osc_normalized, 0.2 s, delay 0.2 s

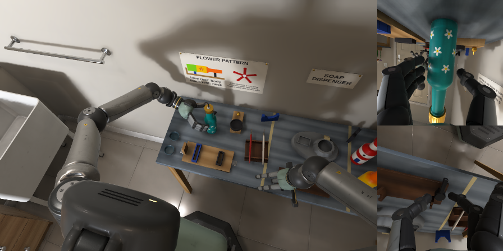R 437 -284 49, 18 8 -98, -41 91 0, 33, tips 0 -27 144, 23 103 129, 0 24 146, -23 103 129. L 588 86 94, -10 -94 -32, 99 -11 -1, 67, tips 0 45 145, 23 -39 146, 0 -40 147, -23 -40 147. Base. Camera 115 -157 1050, 38 30 -88, 37 -92 -15

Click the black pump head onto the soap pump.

[0.000, 0.000, 0.000, 0.000, 0.000, 0.000, 0.54, 0.000, -0.099, 0.044, 0.000, 0.030, -0.019, 0.000, 0.162, 0.067, 0.000, 0.031, -0.020, 0.000, 0.000, 0.000, 0.000, 0.000, 0.000, 0.16, 0.000, -0.014, 0.000, 0.000, 0.018, 0.000, 0.000, 0.018, 0.000, 0.000, 0.018, 0.000, 0.000, 0.000, 0.000]
